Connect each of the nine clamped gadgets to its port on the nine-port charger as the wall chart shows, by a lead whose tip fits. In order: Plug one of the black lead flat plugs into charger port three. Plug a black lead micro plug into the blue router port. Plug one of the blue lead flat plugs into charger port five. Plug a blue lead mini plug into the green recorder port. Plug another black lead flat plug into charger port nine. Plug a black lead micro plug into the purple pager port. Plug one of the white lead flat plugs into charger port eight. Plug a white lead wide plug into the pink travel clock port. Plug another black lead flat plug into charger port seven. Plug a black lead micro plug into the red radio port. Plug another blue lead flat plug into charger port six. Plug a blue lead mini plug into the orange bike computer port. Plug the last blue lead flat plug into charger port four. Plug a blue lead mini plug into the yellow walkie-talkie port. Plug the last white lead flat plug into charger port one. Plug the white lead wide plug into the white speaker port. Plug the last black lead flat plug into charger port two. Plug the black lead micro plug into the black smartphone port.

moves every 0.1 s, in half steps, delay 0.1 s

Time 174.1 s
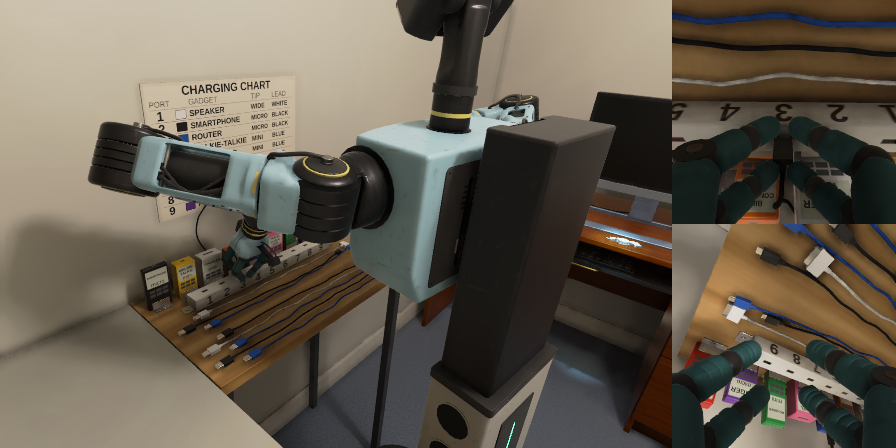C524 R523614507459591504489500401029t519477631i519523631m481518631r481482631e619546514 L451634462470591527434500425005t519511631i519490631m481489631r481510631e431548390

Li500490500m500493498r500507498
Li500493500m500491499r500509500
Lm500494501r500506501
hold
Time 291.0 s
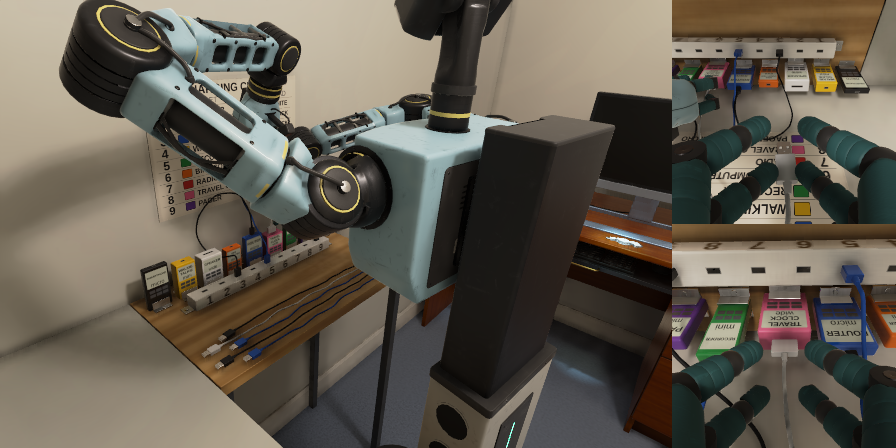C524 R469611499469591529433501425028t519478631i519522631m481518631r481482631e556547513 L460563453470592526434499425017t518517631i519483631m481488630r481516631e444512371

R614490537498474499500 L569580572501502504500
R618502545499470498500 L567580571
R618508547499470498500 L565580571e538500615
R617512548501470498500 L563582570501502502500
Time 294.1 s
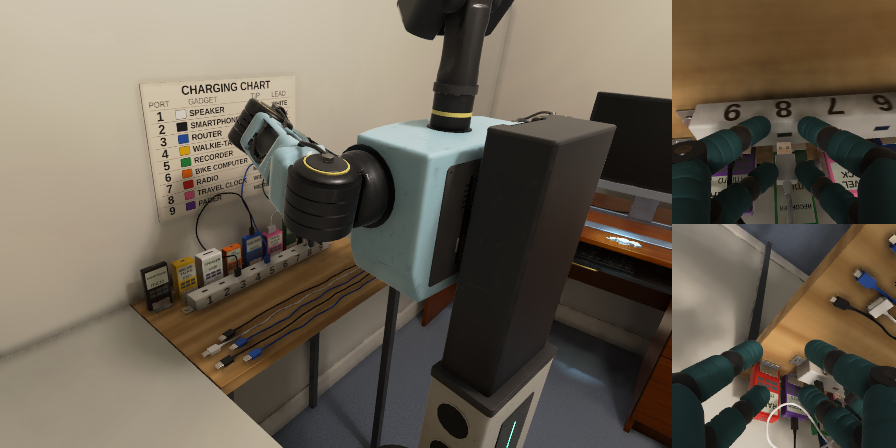C524 R540615528459591505489500401028t519478631i519522631m481518631r481482631e636554503 L491632505463589526432493427017t518517631i519483631m481488630r481516631e468546438

L499510498493496490500
L496512499493496490500
L494508500
L493506502
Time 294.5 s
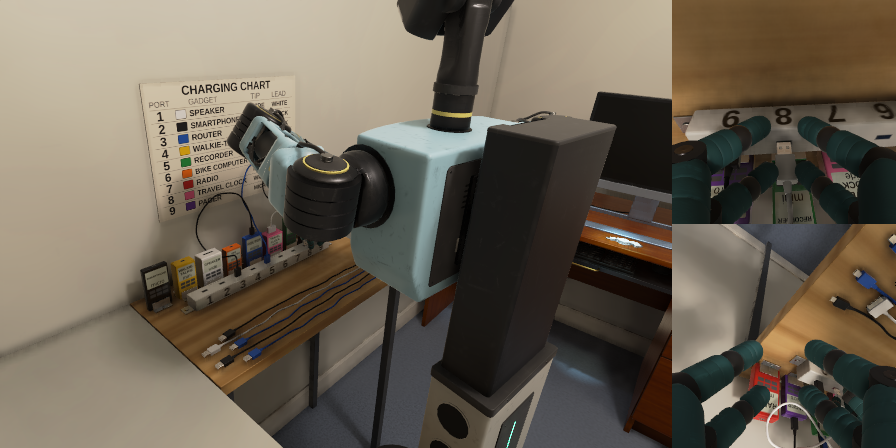C524 R540615528459591505489500401028t519478631i519522631m481518631r481482631e636554503 L490634505467592522433493426017t518517631i519483631m481488630r481516631e468548438

L493506502
L496508501
L501510498500498500500
L502510499501492502500
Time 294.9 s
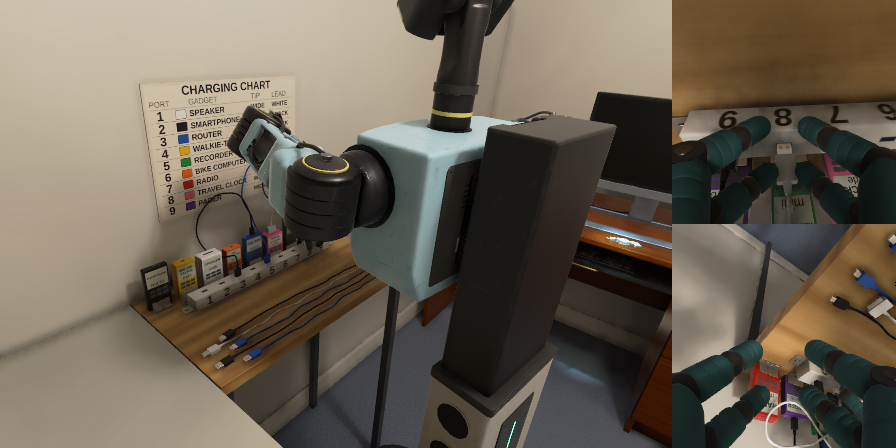C524 R540614528459591505489500401028t519478631i519522631m481518631r481482631e636554503 L489635505467592522433493426017t518517631i519483631m481489630r481516631e468549438

L502510499503488503500
L499510498503502503500
L495510494502518501500
L495510494500512500500
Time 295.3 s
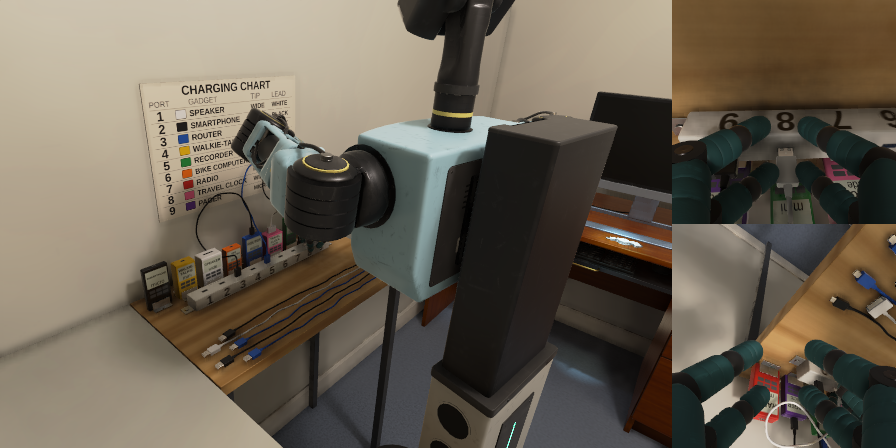C524 R540615528459591505489500401028t519478631i519522631m481518631r481482631e636554503 L490636505465591522435493425017t518517631i519483631m481489629r481516632e469550439

L499506498500494500500
L501506498500490500500
L501506498500496500500
L499504498500502500500
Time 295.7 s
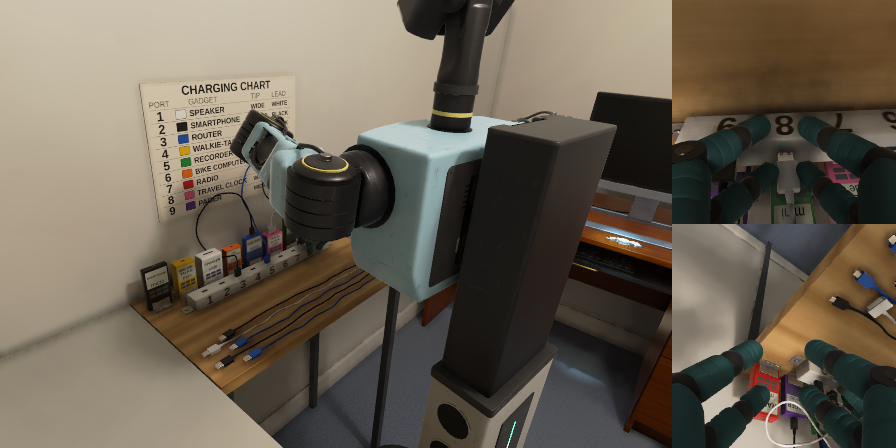C524 R540614528459591505489500401028t519478631i519522631m481518631r481482631e636554503 L490637505465591523434493425017t518517631i519483631m481489629r481516632e469551439

hold
hold
hold
Lm500492500r500504500
Lm500493498r500507500
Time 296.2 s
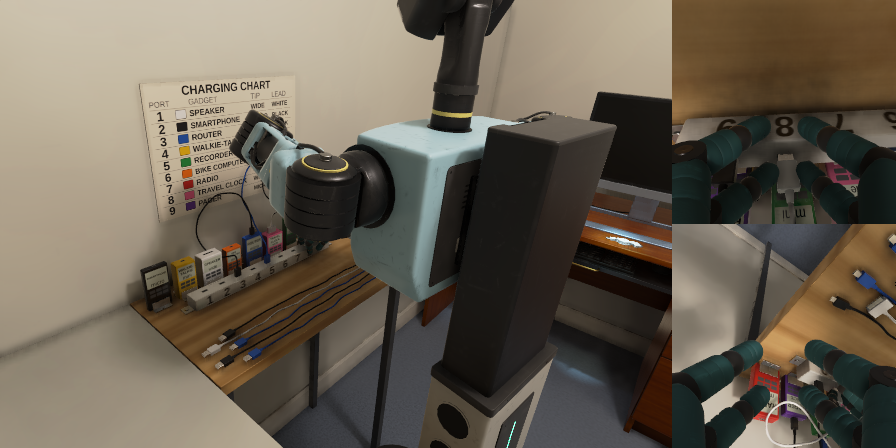C524 R540615528459591505489500401028t519478631i519522631m481518631r481482631e636554503 L490638505465591523433493426017t518517631i519483631m481489629r481516632e469551439

Lm500493498r500509500
Lm500492500r500505500
Lm500496502r500499500
Lm500498503
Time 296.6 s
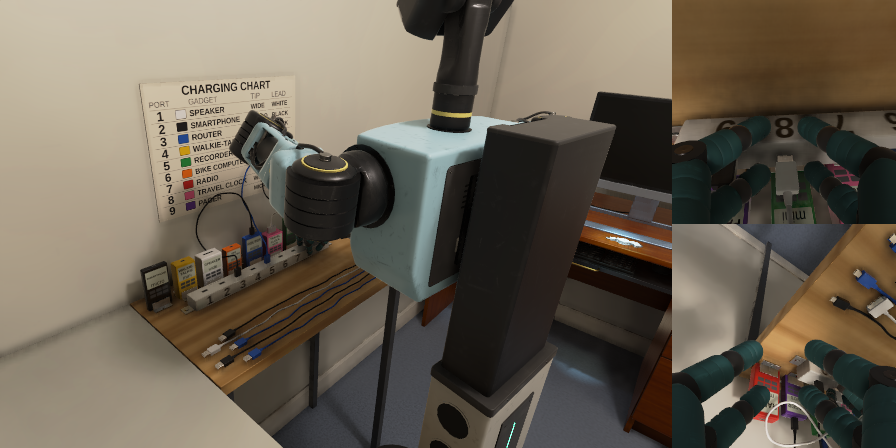C524 R540615528459591505489500401028t519478631i519522631m481518631r481482631e636554503 L489638505465591523434493426017t518517631i519483631m481482628r481524632e469551439

Lr500496499
hold
Lm500502501
Lm500502501
Lm500502501
Lm500500501
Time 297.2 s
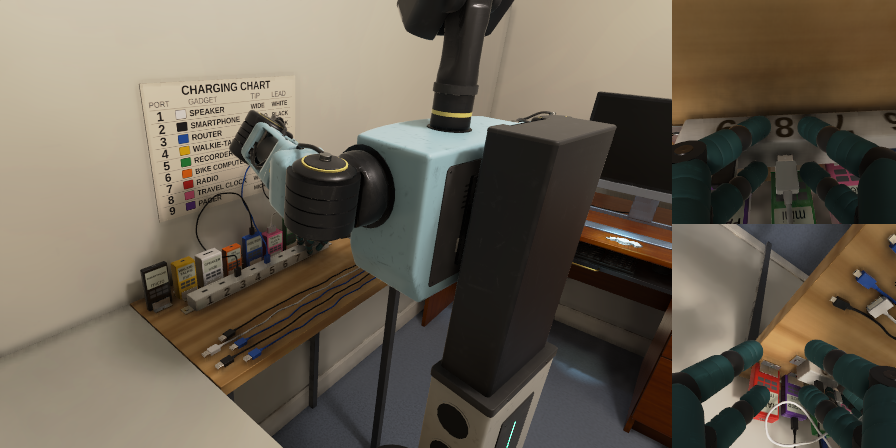C524 R540615528459591505489500401028t519478631i519522631m481518631r481482631e636554503 L489638505465591523434493426017t518517631i519483631m481481631r481520631e469551438

Lm500499500
L499494498501500498500
L497476497504500495500
L495456496509500490500e473468484
L495460496
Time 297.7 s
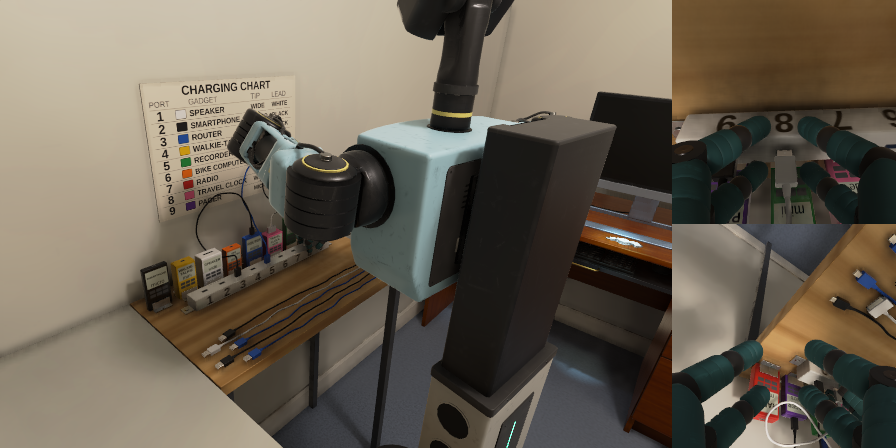C524 R540615528459591505489500401028t519478631i519522631m481518631r481482631e636554503 L489636505467591524434495425017t518517631i519483631m481480631r481520631e468550438

L497476497506500495500
hold
hold
hold
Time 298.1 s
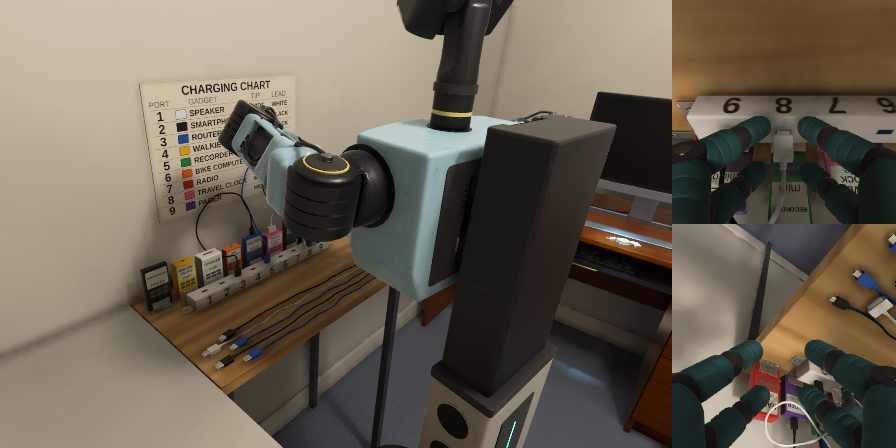C524 R540615528459591505489500401028t519478631i519522631m481518631r481482631e636554503 L489632505469591527433499425017t518517631i519483631m481480631r481520631e465546436

Lt500495500i500505500m500506500r500495500
Lr500491500
Lt500495500i500505500m500506500r500496501
Lt500497500i500504500m500506500r500496500
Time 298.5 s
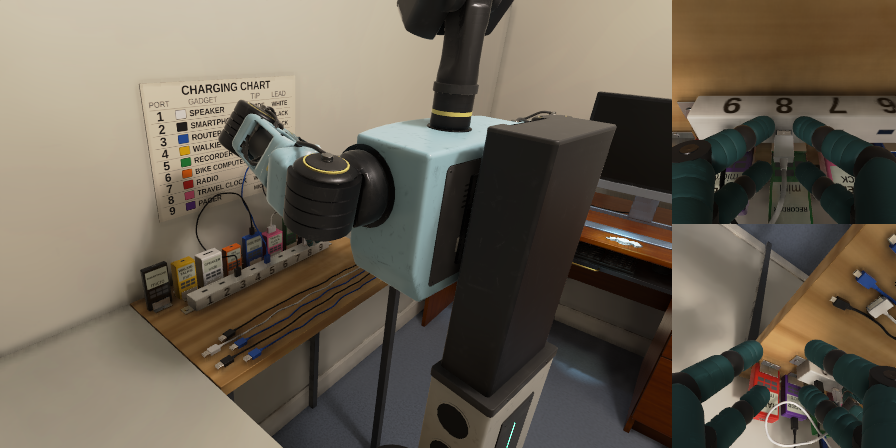C524 R540615528459591505489500401028t519478631i519522631m481518631r481482631e636554503 L489632505469591527433499425009t518512631i519487631m481485631r481514631e465546436

Lt500498499i500503499m500504499r500498499
Lt500493497i500510496m500510496r500490496
Lt500498499i500503499m500504498r500497499
Lt500495498i500508497m500508497r500492497
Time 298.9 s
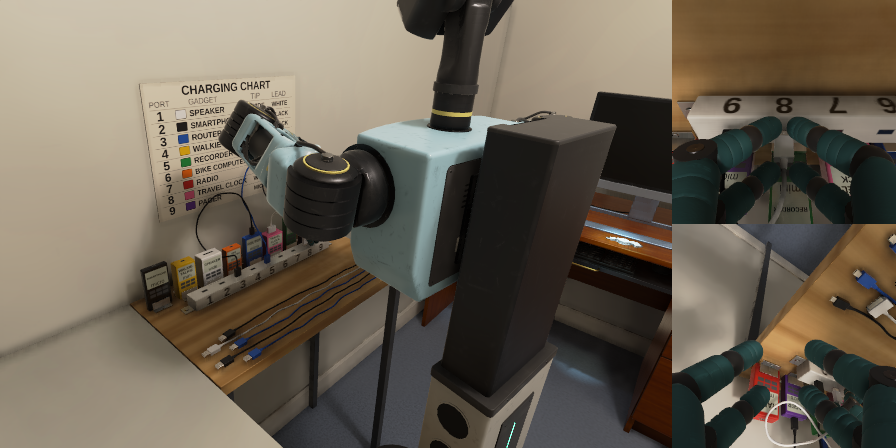C524 R540615528459591505489500401028t519478631i519522631m481518631r481482631e636554503 L489632505469591526433499425000t518508630i519493629m481491630r481510630e465546436

Lt500494497i500511495m500512494r500489495
L501506498i500510495m500512495
L499514498t500503502i500495502m500498502r500501502
L499524496m500497502
L499528496m500497502r500502502
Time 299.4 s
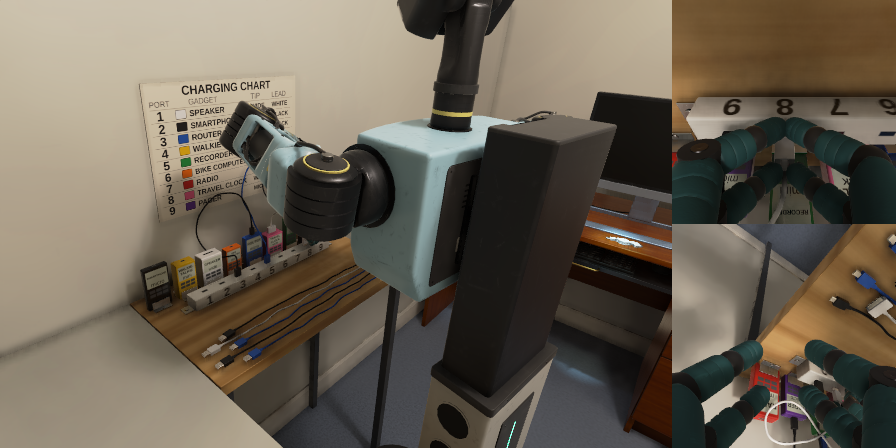C524 R540614528459591505489500401028t519478631i519522631m481518631r481482631e636554503 L489633505469591527433499425000t518508630i519493630m481491630r481510630e465547436

L499524496m500497502r500501502
L499518498m500497502
L499506498m500496502
L499500498r500502502
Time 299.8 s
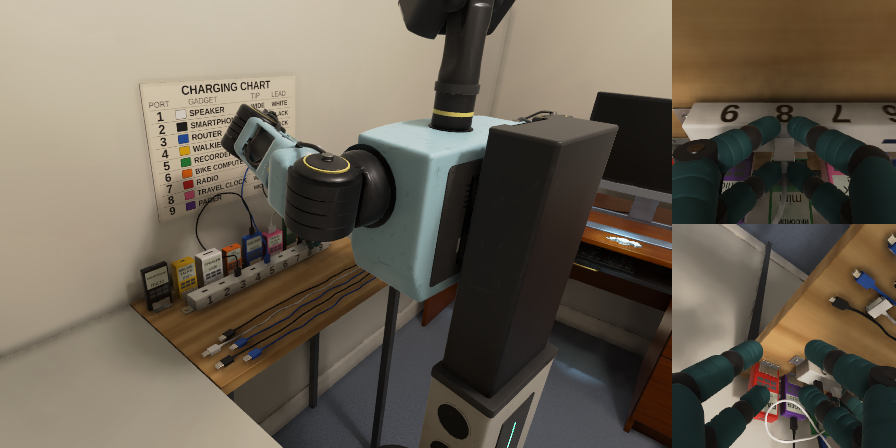C524 R540614527459591505489500401028t519478631i519522631m481518631r481482631e635554503 L489634505469591527433500425004t518510631i519490631m481491631r481509631e465548437

L499498498499500498500
hold
Lr500502501
Lm500500499r500502500
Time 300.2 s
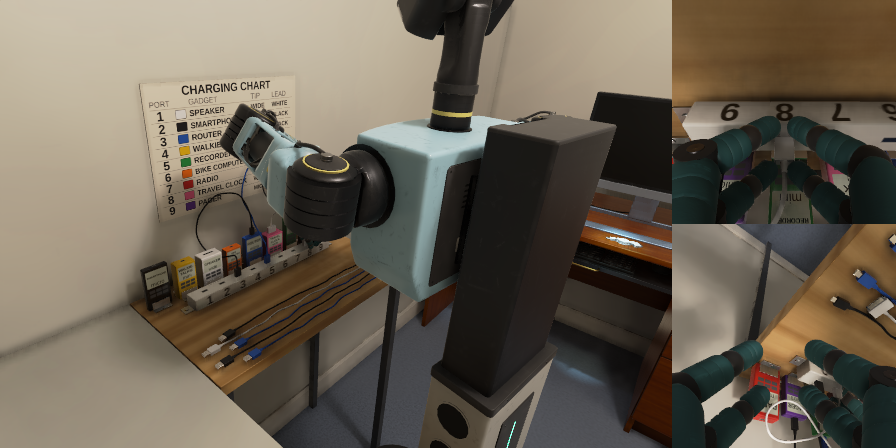C524 R540615528459591505489500401028t519478631i519522631m481518631r481482631e635554503 L489634505469591527433500425004t518510631i519490631m481488632r481510632e465548436

Lm500501499
Lm500502499
Lt500509500i500490500m500491499r500509500
Lt500513500i500491500
Li500491500m500491500r500508499
Li500493500m500494500r500508499
